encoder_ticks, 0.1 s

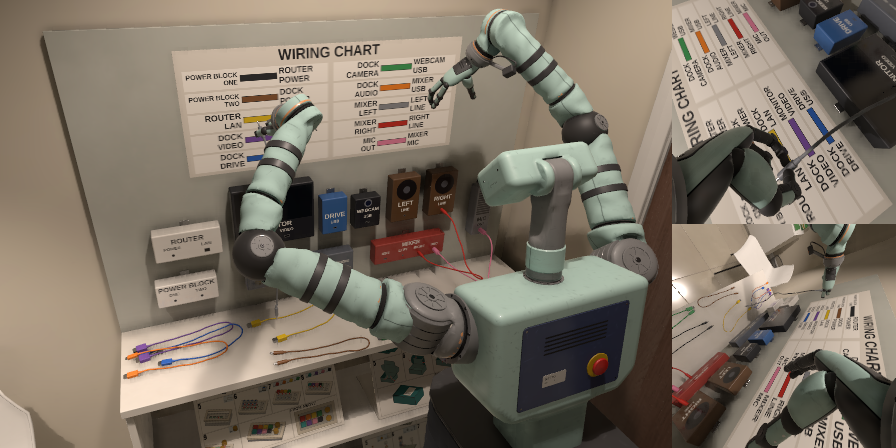R joints 141 44 -69 49 145 -116 -1, 535 -81 606, 44 -29 -85, 27 94 -19, 81, tips 13 -10 103, 18 89 104, 3 90 105. L joints 110 90 -56 95 91 -81 -12, 581 397 562, 65 66 -37, -71 71 0, 0, tips 16 -30 90, 19 -46 91, 6 -38 53. Torso joints 204. Base. Camera -504 613 921, 82 -31 -48, -35 -94 1
3654,2545,1268,2611,3692,724,2033,81,13,-10,103,18,89,104,3,90,105,3301,3069,1416,3128,3082,1128,1907,0,16,-30,90,19,-46,91,6,-38,53,204,0,0,2048

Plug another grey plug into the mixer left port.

3654,2545,1268,2611,3692,724,2033,81,13,-10,103,18,89,104,3,90,105,3301,3068,1416,3128,3082,1128,1908,0,17,-37,87,18,-39,86,6,-38,53,204,0,0,2048
